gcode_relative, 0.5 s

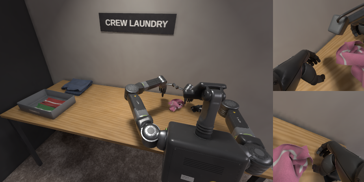R 713 -23 53, 3 -1 -100, 93 -37 3, 38, tips 15 20 124, 21 73 125, 4 73 125, -13 74 122, -28 76 110. L 693 198 113, 7 -1 -100, -99 12 -7, 45, tips 15 -17 125, 21 -77 126, 4 -77 126, -13 -77 122, -28 -79 109. Base. Camera -371 187 733, 84 22 -50, 27 -96 2

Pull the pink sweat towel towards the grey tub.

T1 G91 G1 X2.9 Y-1.5 Z-28.7 A0.2 B0.6 C-5.6 S38.7
